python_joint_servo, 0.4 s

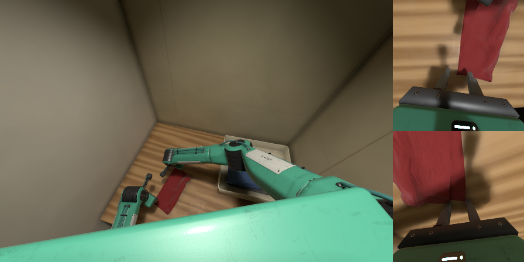R joints 49 -3 -102 51 46 -62 -73, 549 44 15, 18 -12 -98, 56 83 0, 36. L joints -17 7 -10 106 9 -77 -27, 370 194 59, 17 -13 -98, -61 -79 0, 42. Torso joints 921. Base. Head -9 52. Camera 128 -10 905, 61 -9 -79, -15 -99 0
right.servo_j([0.858, -0.044, -1.779, 0.892, 0.810, -1.084, -1.274])
right.gripper.move(0.036)
left.servo_j([-0.303, 0.119, -0.178, 1.857, 0.154, -1.337, -0.465])
left.gripper.move(0.042)
torso.move(0.921)
base.move(0.000, 0.000, 0.000)
head.move(-0.151, 0.902)

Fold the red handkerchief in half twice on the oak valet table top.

right.servo_j([0.855, -0.054, -1.777, 0.871, 0.815, -1.078, -1.285])
right.gripper.move(0.030)
left.servo_j([-0.303, 0.119, -0.178, 1.857, 0.154, -1.338, -0.465])
head.move(-0.149, 0.905)
